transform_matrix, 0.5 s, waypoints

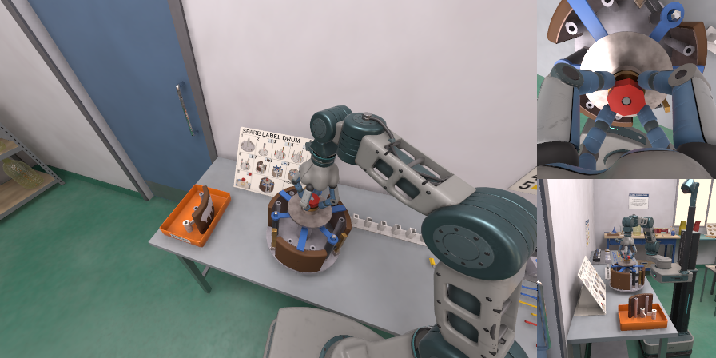R 427 162 260, 0 1 -100, -33 -94 -1, 46, tips 0 -32 156, 32 0 157, 0 33 157, -33 0 157. Base. Camera 18 185 739, 68 20 -71, 28 -96 0
matrix: 0.943 -0.332 0.004 0.427 -0.332 -0.943 0.006 0.162 0.002 -0.007 -1.000 0.260; gripper: 0.046; thumb: 0.000 -0.032 0.156; index: 0.032 0.000 0.157; middle: 0.000 0.033 0.157; ring: -0.033 0.000 0.157
base: 0.000 0.000 0.000

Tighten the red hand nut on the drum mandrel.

matrix: 0.777 0.629 -0.001 0.428 0.629 -0.777 0.002 0.162 0.001 -0.002 -1.000 0.260; gripper: 0.058; thumb: 0.000 -0.039 0.157; index: 0.038 0.000 0.157; middle: 0.000 0.038 0.157; ring: -0.038 0.000 0.157
